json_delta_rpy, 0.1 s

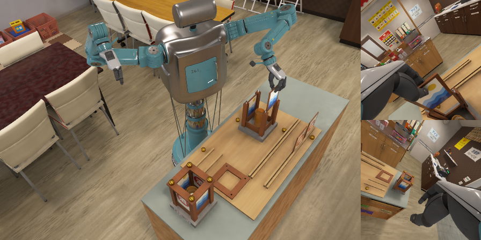R 240 -469 1355, 1 0 -100, 100 0 1, 20, tips 15 22 124, 15 71 126, 7 43 74. L 474 241 1150, 10 -6 -99, -93 -37 -7, 0, tips 16 -37 124, 21 -52 126, 4 -52 125. Base. Camera 1279 -565 2101, -65 22 -73, 42 90 -10

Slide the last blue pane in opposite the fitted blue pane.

{"left": {"position": {"x": 0.1, "y": 0.0, "z": -15.0}}}
